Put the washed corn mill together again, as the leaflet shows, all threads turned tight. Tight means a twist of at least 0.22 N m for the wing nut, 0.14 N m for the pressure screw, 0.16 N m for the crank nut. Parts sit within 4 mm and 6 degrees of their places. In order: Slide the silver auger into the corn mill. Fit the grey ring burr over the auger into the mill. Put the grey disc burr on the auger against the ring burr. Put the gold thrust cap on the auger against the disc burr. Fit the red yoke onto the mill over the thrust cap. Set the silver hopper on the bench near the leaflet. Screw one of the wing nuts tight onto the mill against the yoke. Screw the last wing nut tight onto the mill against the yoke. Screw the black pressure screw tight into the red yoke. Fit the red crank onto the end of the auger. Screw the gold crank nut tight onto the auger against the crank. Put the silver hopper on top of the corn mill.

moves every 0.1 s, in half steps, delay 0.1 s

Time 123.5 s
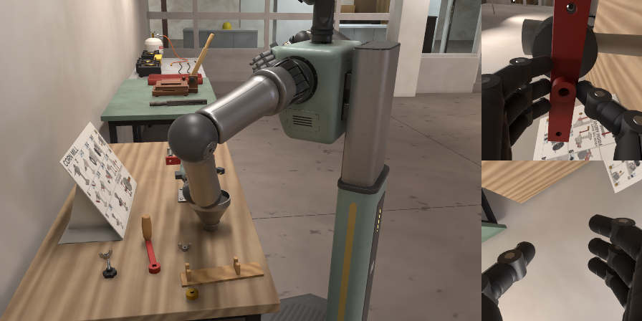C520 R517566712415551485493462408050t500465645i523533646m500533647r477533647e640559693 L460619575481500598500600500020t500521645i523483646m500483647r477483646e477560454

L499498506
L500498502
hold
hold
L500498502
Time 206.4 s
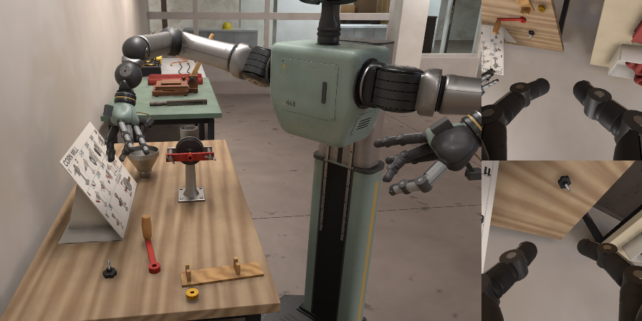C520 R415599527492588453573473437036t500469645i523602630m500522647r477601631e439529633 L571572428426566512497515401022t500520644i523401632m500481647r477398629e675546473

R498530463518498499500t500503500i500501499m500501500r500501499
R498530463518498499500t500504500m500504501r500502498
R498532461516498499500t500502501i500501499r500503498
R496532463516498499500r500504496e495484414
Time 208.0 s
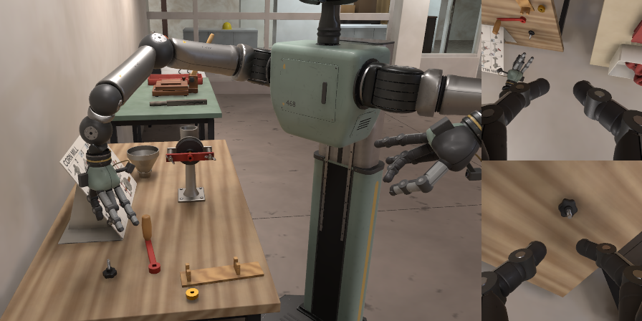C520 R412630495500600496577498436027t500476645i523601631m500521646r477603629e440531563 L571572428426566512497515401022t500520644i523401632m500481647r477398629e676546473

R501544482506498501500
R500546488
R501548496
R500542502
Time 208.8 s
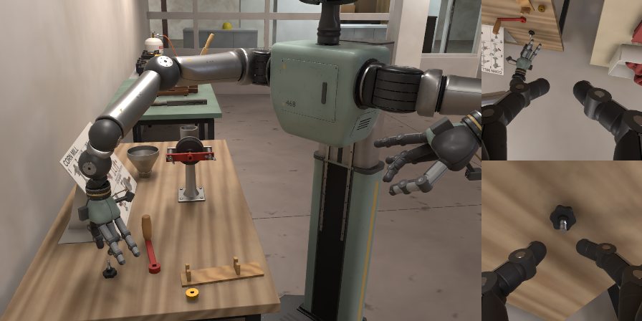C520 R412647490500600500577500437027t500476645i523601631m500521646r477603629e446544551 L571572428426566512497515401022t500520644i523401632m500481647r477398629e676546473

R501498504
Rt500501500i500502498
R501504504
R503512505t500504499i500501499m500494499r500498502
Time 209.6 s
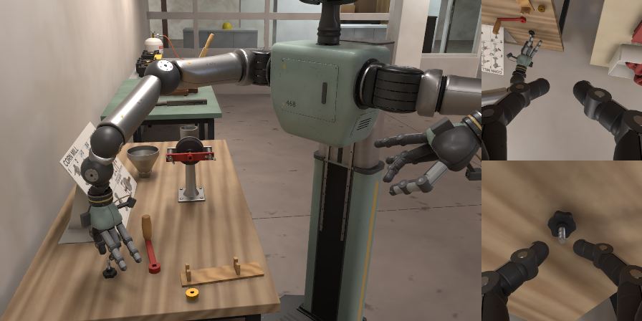C520 R413652491500600500577500437022t500479644i523600631m500518646r477603629e446547551 L571572428426566512497515401022t500520644i523401632m500481647r477398629e676546473

R502520502t500506498i500500499m500491497r500499501
R500510502t500501500i500504497m500501500r500502498
Rm500503501r500502498
Rt500498501i500504496
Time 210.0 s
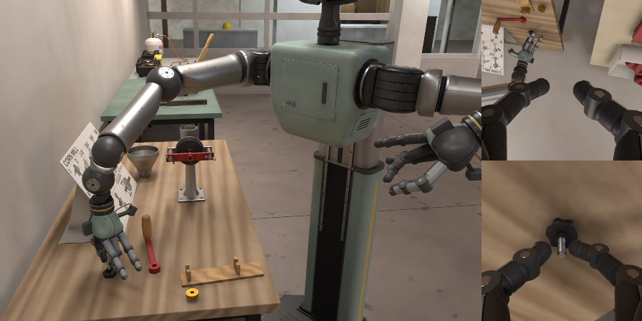C520 R413658491500600500577500437014t500482644i523598633m500514645r477601631e447551550 L571572428426566512497515401022t500520644i523401632m500481647r477398629e676546473

Ri500503497
Ri500503497
hold
R502500502
Rt500501500i500503498m500499500r500502498
Rt500504500m500496500
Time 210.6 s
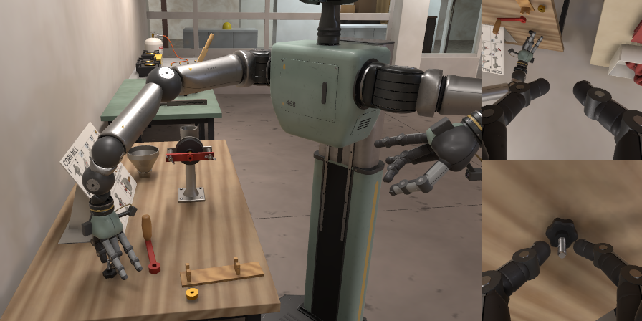C520 R413658490500600500577500437021t500480645i523600631m500519647r477601631e447551550 L571572428426566512497515401022t500520644i523401632m500481647r477398629e676546473

Rm500495500
Rt500504500m500495500
Rt500504500m500495500r500502498
Rt500504500m500495500
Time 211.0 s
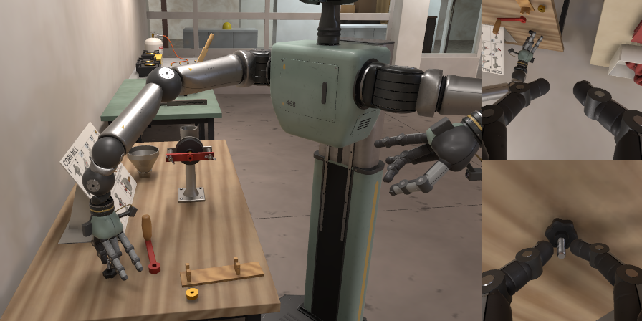C520 R413658490500600500577500437014t500483645i523602629m500515647r477600631e447551550 L571572428426566512497515401022t500520644i523401632m500481647r477398629e676546473

Rt500504500m500495500
Rt500504500m500495500
Rt500504500m500495500
Rt500501500m500497499
Rt500505497i500497503m500490495r500501499
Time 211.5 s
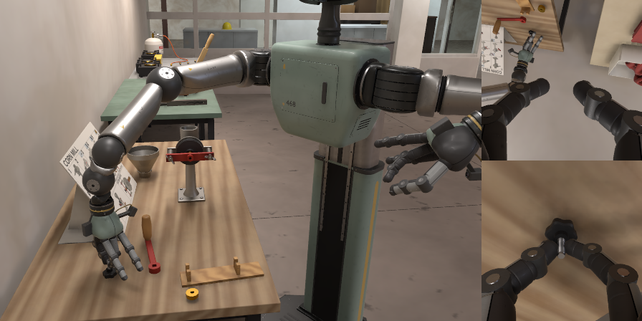C520 R413658490500600500577500437004t500488645i523603629m500510648r477600632e447551550 L571572428426566512497515401022t500520644i523401632m500481647r477398629e676546473

Rt500510495i500494505m500483491r500497502
Rt500512494m500481490r500494504
Rt500512495i500494505r500494505
Ri500494505r500496503
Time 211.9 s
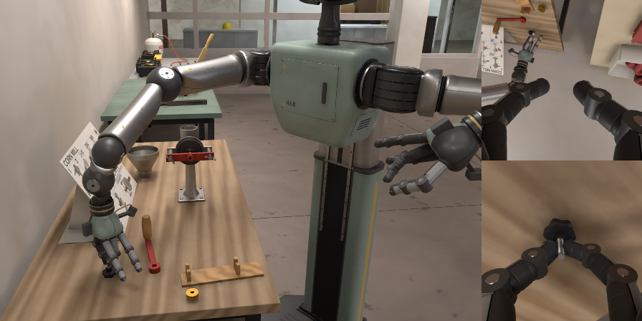C520 R413658490500600500577500437002t500488644i523597634m500508646r477593637e447551550 L571572428426566512497515401022t500520644i523401632m500481647r477398629e676546473

Ri500493505r500498501
Ri500493505r500498501
L499498504t500502501m500499500
R501486504i500495503r500496502 L492500513504500501500t500505501m500495500
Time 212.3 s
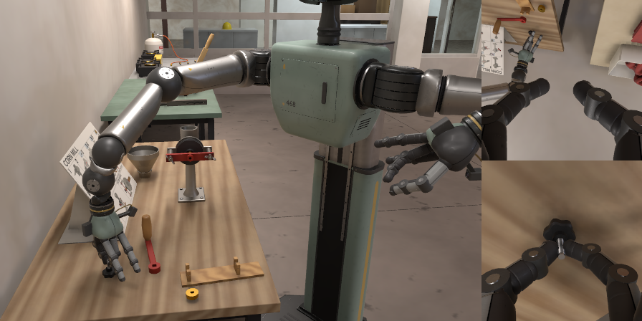C520 R413658490500600500577500437002t500489644i523590639m500508646r477589640e447551550 L571572428426566512497515401022t500520644i523401632m500481647r477398629e676546473

R501470504r500495503 L482506524510500502500t500509501m500492500
R501454504 L470512538518498503500t500511500m500489500
R503446507500500498500i500497502r500495503 L457518552526496504500t500511500m500490500
R516436517495500491500 L447526565538496506500
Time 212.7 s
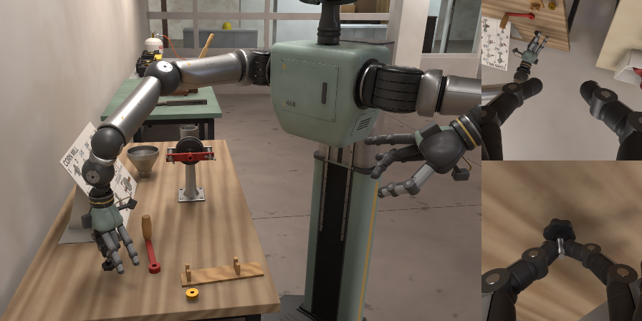C520 R414651491500600500577500437002t500489644i523586642m500508646r477585642e445547551 L566574434425563518498525403039t500529645i523401632m500472647r477398629e675547473

R534428530488498484500 L438534575550496506500e490512484
R551424546482498473500 L437536579556496503500e486514475
R568424557475498464500i500501499 L439534578559494501500
R575426562470498459500 L442534572559494497500
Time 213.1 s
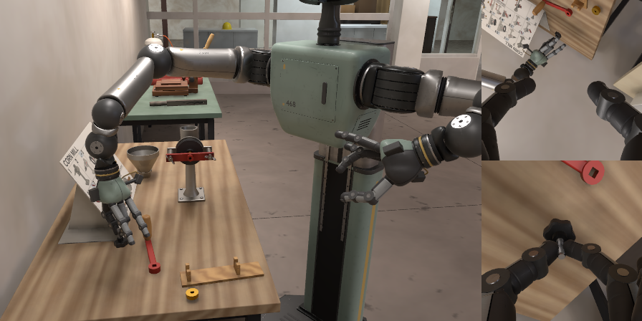C520 R422636497514598490577483438002t500489644i523584643m500508646r477582644e437538567 L553582450423551537501559419049t500534645i523400632m500467647r477398629e674549470

R581428567469498455500 L445534570559494495500
R581430565467498452500i500498501 L447532565559494495500
R581430565465498450500 L448532563560496493500
R579432565465498452500 L450530561558496491500
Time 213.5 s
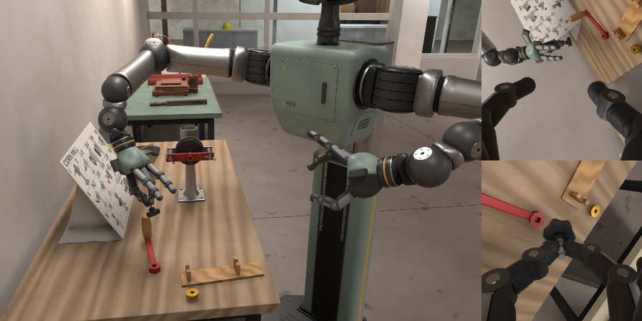C520 R441620510544584467566445448002t500489644i523584643m500508646r477582644e431539600 L541589465422534553507589454049t500534645i523400632m500467647r477398629e669549463

R579432563463500452500e522532631 L450530559558496489500
R579430563465500454500 L448530559558498489500
R579428563468500459500 L448530559560498489500
R571436553475500466500 L449530557558500489500
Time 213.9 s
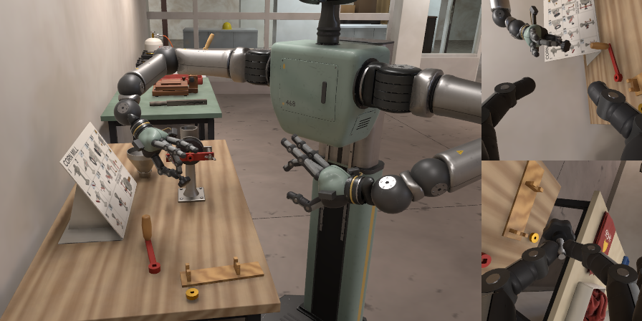C520 R458604522567554449543416467002t500489644i523583643m500508646r477582644e436546629 L529595478424515563516599497049t500534645i523400632m500467647r477398629e658549451

R562444546480500473500 L446530560559502487500
R545460533486500484500 L442528560558502489500
R531472523 L438526563558502489500
R518484513 L433524568558504489500
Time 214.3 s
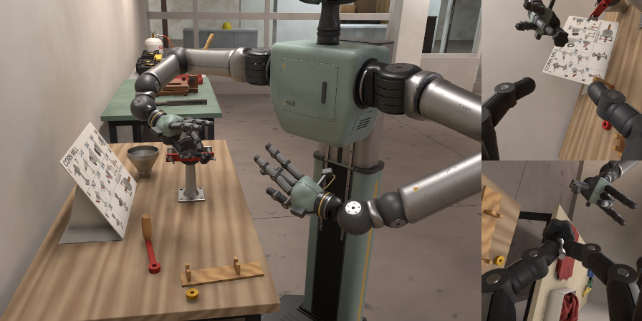C520 R470593531573536442529407478002t500489644i523583643m500508646r477582644e444548646 L517601492425493566526588539049t500534645i523400632m500467647r477398629e638556437

L428522572558506491500
R502498500500500498500 L424516575556506492500
L421506577552506494500e389606521
L429494568541506496500e405586528
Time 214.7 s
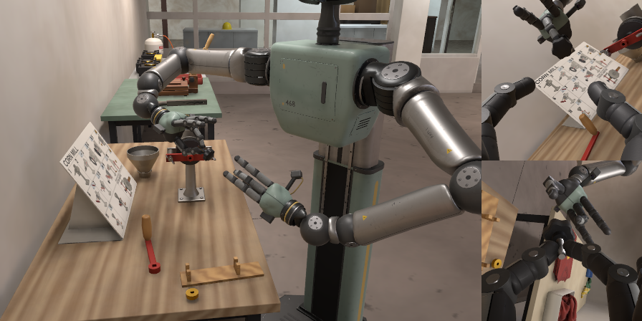C520 R471592531574535442528407478002t500489644i523583643m500508646r477582644e445548648 L501605508427471562535562570049t500534645i523400632m500467647r477398629e613576434

L441484552529504498500e429560527
L456480538518502501500
R504500501 L472484524
L488490510
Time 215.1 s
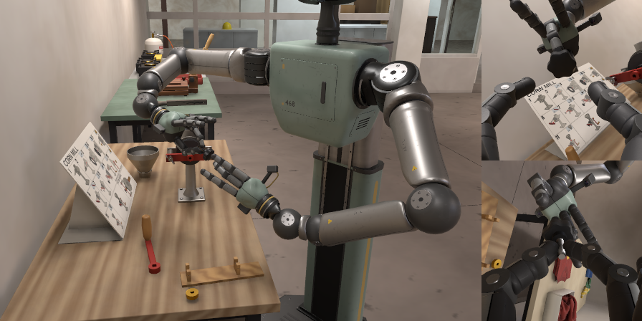C520 R471592532574535442528406478002t500489644i523583643m500508646r477582644e445548648 L488602519429459557538546580049t500534645i523400632m500467647r477398629e597591440

hold
L502498500
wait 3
L504500499
R504498499
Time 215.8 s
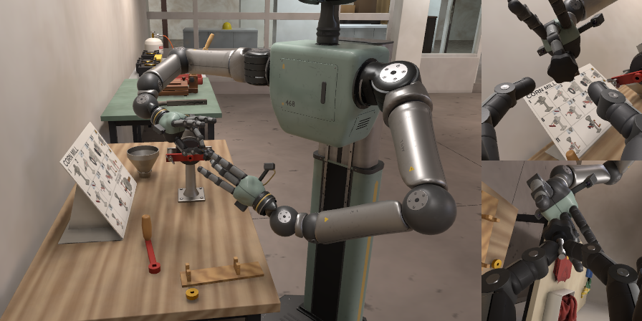C520 R471592532574535442528406478002t500489644i523583643m500508646r477582644e445548648 L487601520429460557538547580049t500534645i523400632m500467647r477398629e595591440

hold
hold
hold
L497496506493496505500t500497500i500497497m500503500
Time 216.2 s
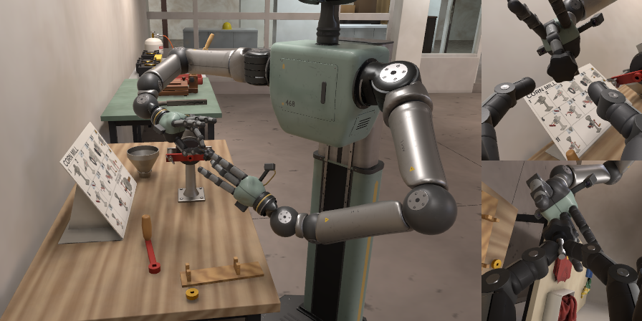C520 R471592531574535442528406478002t500489644i523583643m500508646r477582644e445548648 L487601519429460557538547580049t500534645i523400632m500467647r477398629e595591440

L488492510488492512500t500495499i500498498m500507499r500501501
L479486517481488519500t500498500i500497497m500502500r500499500
L474484522477486521500t500496499i500497497m500505499r500500501
L476484523481488517500t500501500i500496496m500499500r500500499
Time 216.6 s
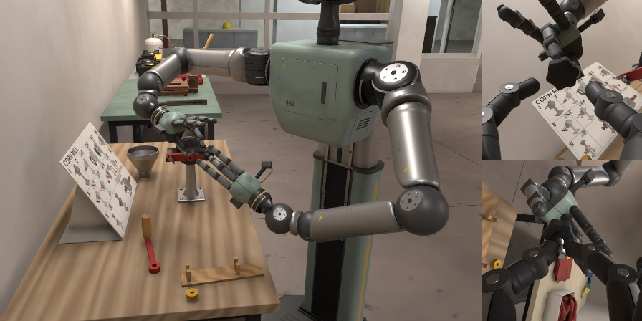C520 R471592531574535442528406478002t500489644i523583643m500508646r477582644e445548648 L484600522429459557527559576043t500532645i523401632m500471646r477397629e592592441

L483486520490494511500t500501500e469502505
L488490512t500501500r500499499
L493492507t500499500m500501500
L500496502500500500500t500495500m500504500
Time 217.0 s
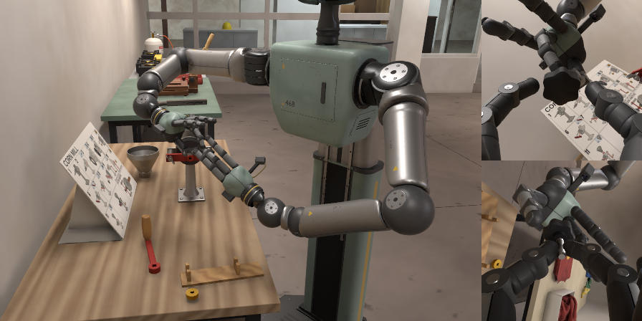C520 R471592531574535442528406478002t500489644i523583643m500508646r477582644e445548648 L480597526429458557520565573043t500532645i523401633m500471646r477397629e586593442

hold
Lm500504500
Lt500495500m500504500
L502498500m500504500
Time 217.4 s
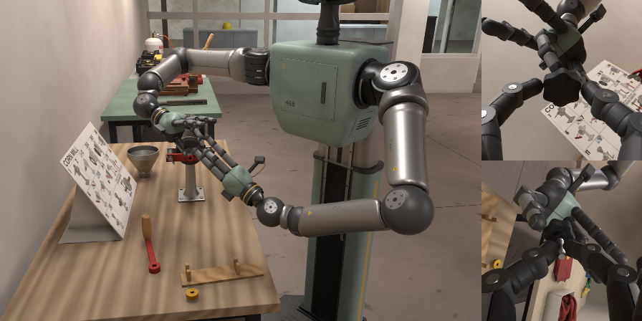C520 R471592531574535442528406478002t500489644i523583643m500508646r477582644e445548648 L479597526429458557520565573034t500527645i523401633m500475646r477397629e585593442

Lt500496500m500504500
Lt500498500i500496497
Lt500493498i500498498m500512496r500504503
Lt500488496i500502502m500520493r500506505
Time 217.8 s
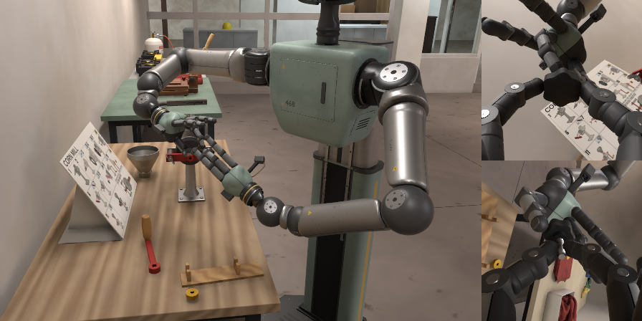C520 R471592532574535442528406478002t500489644i523583643m500508646r477582644e445548648 L479597526429458557520565573031t500525645i523400632m500477647r477397629e585593442

Lt500486495i500506505m500522491r500506505
Lt500485495i500506505m500522492r500506505
Li500506505r500506505
Li500506505r500507505
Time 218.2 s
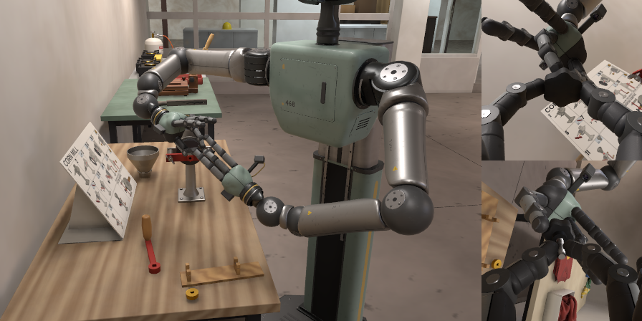C520 R471592531574535442528406478002t500489644i523583643m500508646r477582644e445548648 L479597526429458557520565573028t500524644i523405635m500478646r477404635e585593442

Lt500487496m500518494r500507504
Rt500509496i500499500m500486494 Lt500493498i500505503m500510497r500507504
Rt500503499m500495498 Lt500494499i500503502r500507504
Rt500499500i500501500m500501500 Li500504502r500507504
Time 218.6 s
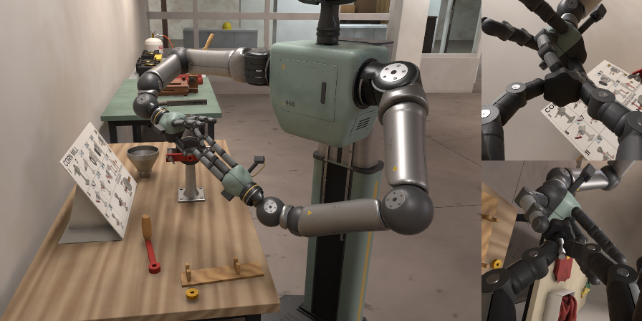C520 R471592531574535442528406478002t500489644i523582644m500508646r477582644e445548648 L479597526429458557520565573029t500524644i523411640m500478646r477413640e585593442

Ri500501500 Li500504502r500507504
Rt500499500 Lt500493498m500510497r500507503
Rt500499500m500500499 Li500504502
Rt500497500m500503500
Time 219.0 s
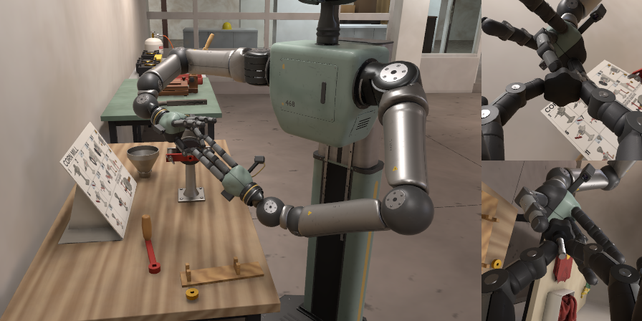C520 R471592532574535442528406478005t500487644i523583643m500510647r477582644e445548648 L479597526429458557520565573029t500524645i523416642m500478646r477421644e585593442

Rt500492500i500506496m500509500r500507496 Li500504502
Rt500490500i500513491m500510500r500512493
Rt500493500i500515490m500507500r500515490
Rt500497500i500512491r500513490 Li500502501
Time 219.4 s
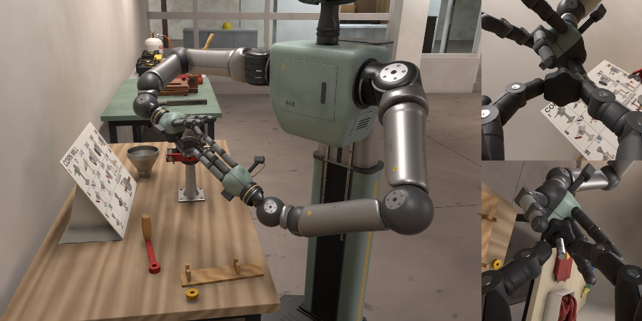C520 R471592531574535442528406478020t500480645i523590639m500518646r477590640e445548648 L479597526429458557520565573029t500524645i523419644m500478646r477423645e585593442

Ri500509493r500510492
hold
R497496504r500504497
R491492509i500503497
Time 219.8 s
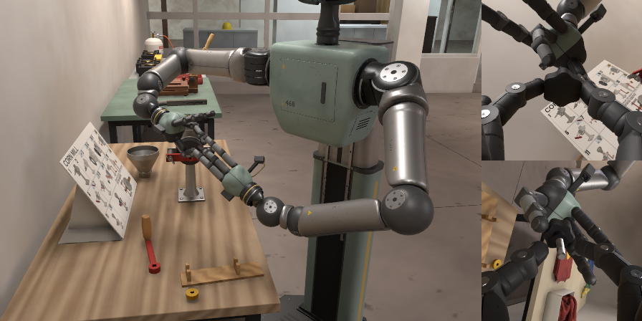C520 R471592532574535442528406478024t500478645i523600631m500520646r477601630e445548648 L479597526429458557520565573029t500524645i523420645m500478646r477423645e585593442

R481488517
R474484522r500501499
R470482526i500503497
R470482524
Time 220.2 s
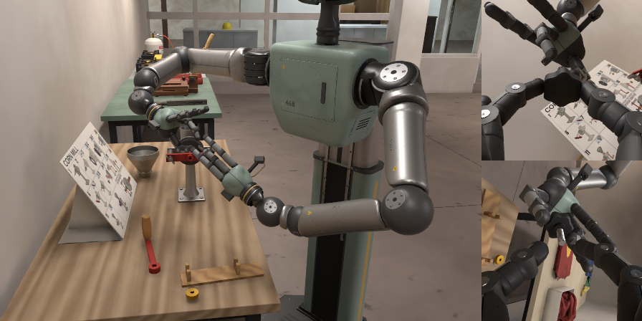C520 R466590536574535442528406478024t500478645i523600632m500520646r477601630e447548650 L479597526429458557520565573029t500524645i523420645m500478646r477423645e585593442

R479486519r500502498
R488492512
hold
hold
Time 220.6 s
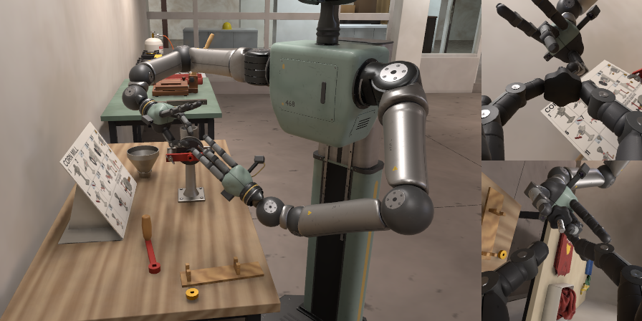C520 R461587539574535442528406478024t500478645i523600632m500520646r477601631e448547652 L479597526429458557520565573029t500524645i523420645m500478646r477423645e585593442

hold
R502498500
R500496502 L502500502
R493492509 L498506510501504496500
R481488519 L493512521502512490500
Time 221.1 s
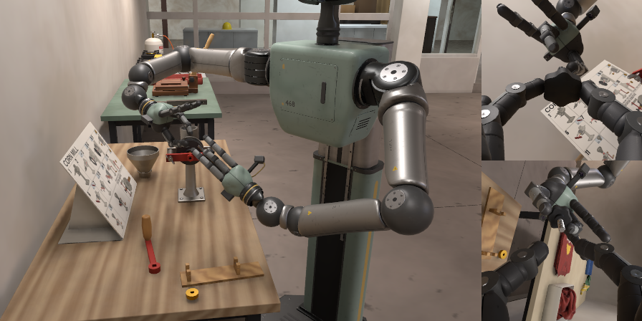C520 R461587540574535442528406478024t500478645i523600631m500520646r477601631e448547652 L479597526429458557520565573029t500524645i523421645m500478646r477423645e585593442

R466482533499506504500 L487518530503522482500
R456476548500514510500 L484522538504528474500
R449470569503524517500 L485524544505534466500
R444468584505532523500 L485524546504540458500e450468496
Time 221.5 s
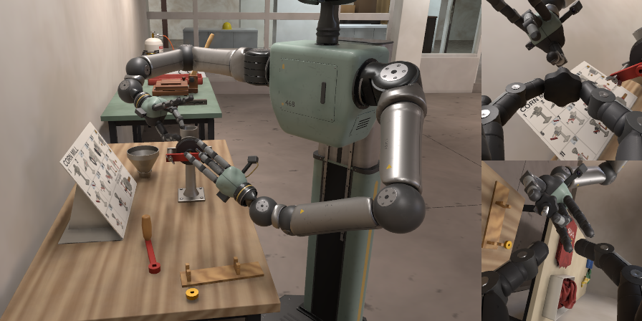C520 R454584547569538439530407477024t500478645i523600631m500520646r477601631e452546657 L476602532433465566539559570029t500524645i523421645m500478646r477423645e580592443

R443470592504538529500e582512573 L483524544505542454500e444464497
R443470594503542531500e587520568 L480524539507540455500e443470503
R441472592502540529500e582518555 L478526537507538455500
R442472588502536529500e572510544 L476526535505538452500
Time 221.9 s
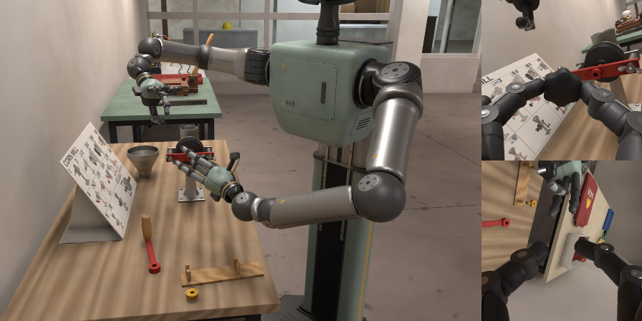C520 R440578566541551424539415464024t500478645i523600631m500520646r477601631e470548673 L472608543448481583574538555029t500524645i523421645m500478646r477423645e569586443

R448474577503528523500e553504526 L473530532504538450500
R458478562501520516500e532502517 L471532530503538452500
R469484544500512510500 L470532534503536454500
R482488527 L474528538500532460500e430508558
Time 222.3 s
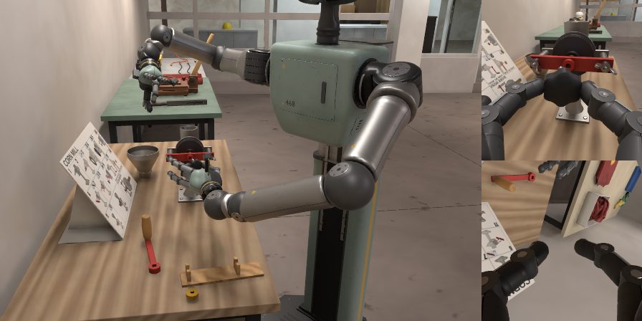C520 R428573583515556419544423454024t500478645i523600631m500520646r477601631e482550679 L467615550470493595595505531029t500524645i523421645m500478646r477423645e554583449

R494492513 L478518547499524469500e444516558
L488508551499516480500e460518550
R504498499 L495502546500508490500e474516538
L497498532e486510524
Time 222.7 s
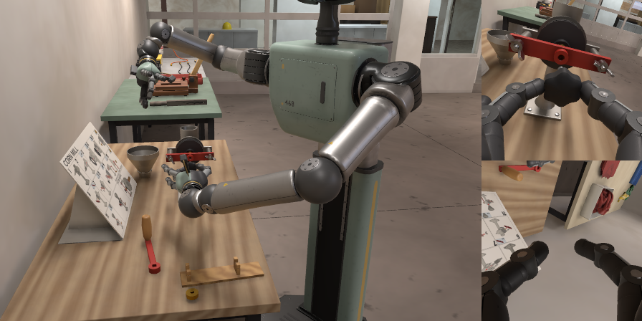C520 R425571587512557418544423453024t500478645i523600631m500520646r477601631e483549680 L462619560488498599597481512029t500524645i523421645m500478646r477423645e543586461

L499498518e492506513
hold
hold
hold
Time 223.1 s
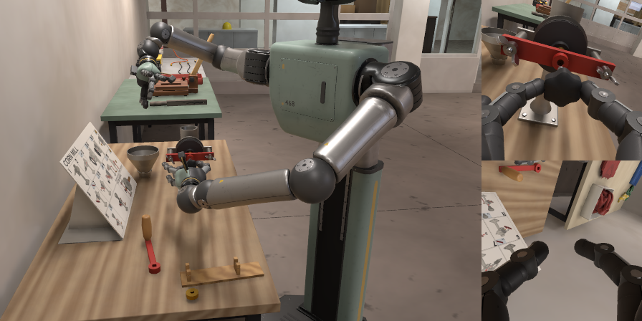C520 R425572587512557418544423453024t500478645i523600631m500520646r477601631e483549680 L461620565488499599597480511029t500524645i523421645m500478646r477423645e541587464

hold
L503500505
L502500510
L501502516
L501500520502502500500
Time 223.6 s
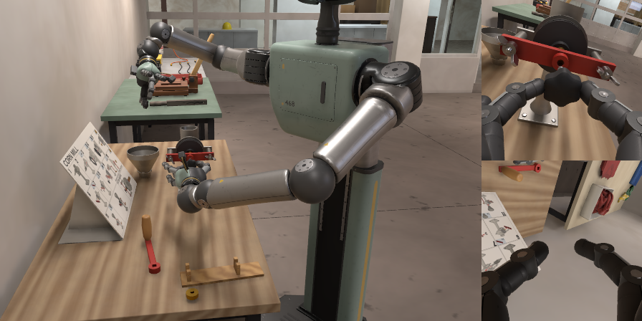C520 R425571587512557418544423453024t500478645i523600631m500520646r477601631e483549680 L461620566488499599597480511029t500524645i523421645m500478646r477423645e541587464

L501500522
L501498520
L500500516
L499498518
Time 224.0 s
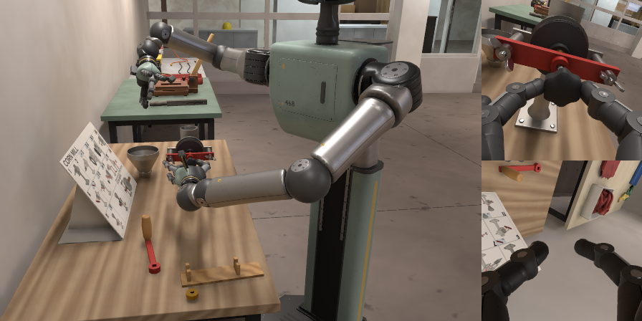C520 R425572587512557418544423453024t500478645i523600631m500520646r477601631e483549680 L461620571489498599597480510029t500524645i523421645m500478646r477423645e539588467

L501498520
L501498516
L500498512
L501498508
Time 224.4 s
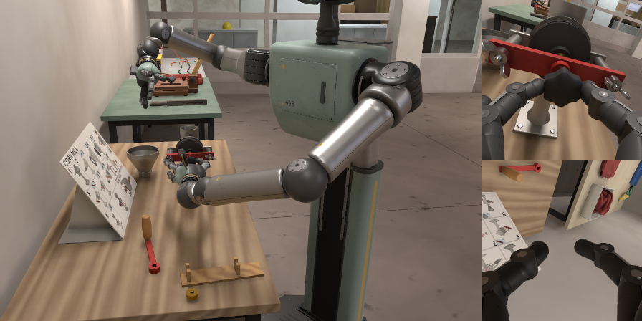C520 R425572587512557418544423453024t500478645i523600631m500520646r477601631e483549680 L460620574489498599597480510029t500524645i523421645m500478646r477423645e538589470

hold
hold
L502498502493500547500
L502496502485500595500
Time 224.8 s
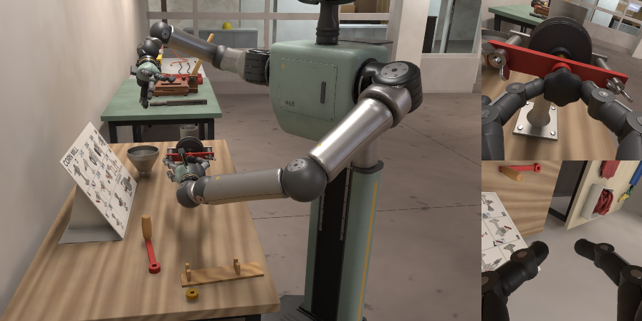C520 R425571587512557418544423453024t500478645i523600631m500520646r477601631e483549680 L460620575489498599597480510029t500524645i523421645m500478646r477423645e538589470

L502496500482500613500t500492497i500501500m500511497
L502496500482500613500t500491497m500513496e478462497
L502496500482500615500t500489497i500501500m500516496
L504496501482500613500t500488496m500518494
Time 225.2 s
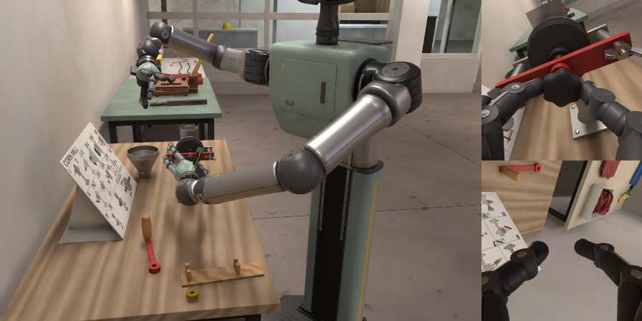C520 R425572587512557418544423453024t500478645i523600631m500520646r477601631e483549680 L460620575489501599583555509029t500524645i523422645m500478646r477422645e534583469

L504496503482500613500t500487495m500520493
L504496503482500613500t500485495m500522492e478464509
L506496501482502613500
L506496501480502612500
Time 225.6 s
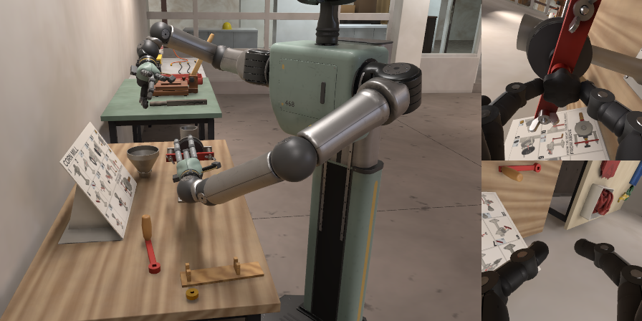C520 R425571587512557418544423453024t500478645i523600631m500520646r477601631e483549680 L459620575487503599513599499028t500523644i523422645m500478646r477422645e530575469

L506496501483500611500
L506496501483500607500
L506498501483500607500e495498507
L506498501483500607500e504508499
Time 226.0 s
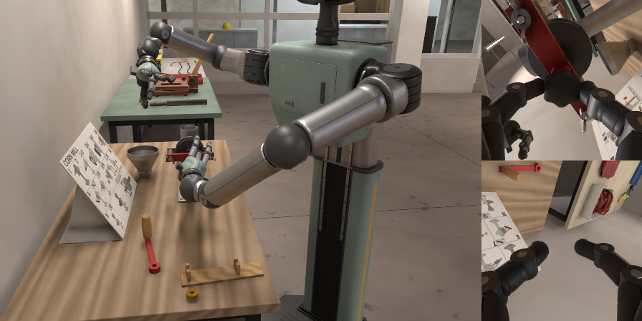C520 R425572587512557418544423453024t500478645i523600631m500520646r477601631e483549680 L460619575484503599436576487028t500524645i523422645m500478646r477422645e527569471

L506500501483500611500e507510497
L506500503481500610500e504510499
L506500501483500611500e504514501
L506502501482500613500e506518501
